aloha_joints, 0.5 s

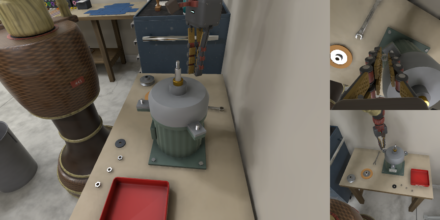R joints -13 33 24 76 -6 48 -37, 684 126 931, 0 -8 -100, 81 -58 5, 12. Torso joints 254. Camera 881 -316 1191, -45 60 -66, 83 55 -6
[-0.223, 0.568, 0.424, 1.323, -0.110, 0.838, -0.648, 0.09, 0.254]

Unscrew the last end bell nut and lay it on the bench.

[-0.224, 0.374, 0.578, 1.607, -0.080, 0.589, -0.465, 0.07, 0.254]
